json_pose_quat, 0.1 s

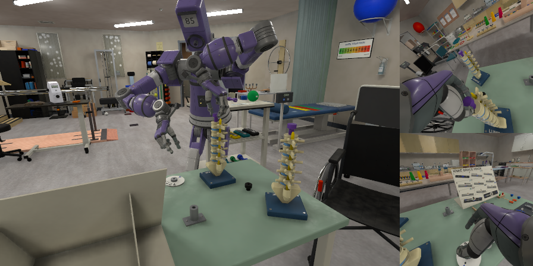R 468 18 152, 5 57 -82, 100 -9 0, 28, tips 15 17 125, 15 76 125, 6 43 74, -10 40 66. L 405 187 302, 0 0 -100, -23 -97 0, 19, tips 15 -31 124, 24 -65 125, 6 -64 125, -10 -40 61. Base. Camera 1248 425 473, -90 -33 -28, -34 94 -2
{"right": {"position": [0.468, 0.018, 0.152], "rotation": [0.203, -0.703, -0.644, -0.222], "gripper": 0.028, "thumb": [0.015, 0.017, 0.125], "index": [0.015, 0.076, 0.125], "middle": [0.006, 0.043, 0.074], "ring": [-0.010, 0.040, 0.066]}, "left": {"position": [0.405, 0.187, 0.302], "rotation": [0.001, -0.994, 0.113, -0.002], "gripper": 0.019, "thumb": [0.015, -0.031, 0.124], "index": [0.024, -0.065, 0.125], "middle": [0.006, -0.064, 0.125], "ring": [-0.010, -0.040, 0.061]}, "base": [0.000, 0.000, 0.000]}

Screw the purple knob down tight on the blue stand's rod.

{"right": {"gripper": 0.029, "thumb": [0.015, 0.016, 0.125], "ring": [-0.010, 0.041, 0.066]}, "left": {"position": [0.406, 0.186, 0.303], "gripper": 0.004, "thumb": [0.018, -0.061, 0.111], "index": [0.021, -0.049, 0.119], "middle": [0.005, -0.049, 0.118], "ring": [-0.010, -0.040, 0.058]}}
